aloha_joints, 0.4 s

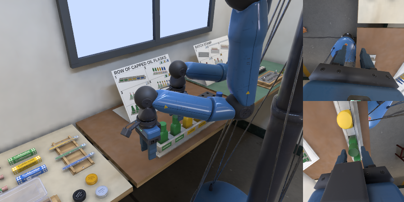R joints -54 5 100 0 -105 167, 310 96 143, 0 0 -100, -92 39 0, 46. L joints 35 -13 120 0 -107 -155, 301 370 147, 0 0 -100, 86 -51 0, 43. Torso joints 831. Base. Camera -23 905 710, 43 -76 -49, -87 -48 -2
[0.614, -0.224, 2.092, 0.003, -1.870, -2.714, 0.46, -0.936, 0.094, 1.746, -0.002, -1.839, 2.906, 0.49, 0.831, 0.000, 0.000, 0.000]

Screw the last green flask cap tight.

[0.613, -0.225, 2.093, 0.003, -1.870, -2.713, 0.46, -0.785, -0.074, 2.069, 0.015, -1.937, 2.349, 0.53, 0.831, 0.000, 0.000, 0.000]
